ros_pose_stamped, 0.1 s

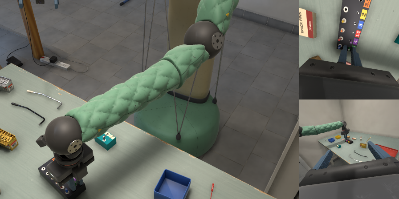R 544 -371 261, 78 63 -7, 63 -77 11, 110. L 990 79 47, -1 -4 -100, -96 27 0, 14. Camera 1336 474 831, -65 -32 -69, -45 89 1
right_pose: {position: {x: 0.5436, y: -0.3714, z: 0.2606}, orientation: {x: -0.675, y: -0.283, z: -0.655, w: 0.190}}
right_gripper: {position: 0.1100}
left_pose: {position: {x: 0.9901, y: 0.0790, z: 0.0468}, orientation: {x: 0.604, y: -0.796, z: 0.015, w: 0.016}}
left_gripper: {position: 0.0138}

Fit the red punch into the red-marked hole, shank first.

right_pose: {position: {x: 0.5437, y: -0.3714, z: 0.2606}, orientation: {x: -0.674, y: -0.284, z: -0.655, w: 0.190}}
left_pose: {position: {x: 0.9897, y: 0.0794, z: 0.0530}, orientation: {x: 0.604, y: -0.796, z: 0.015, w: 0.016}}
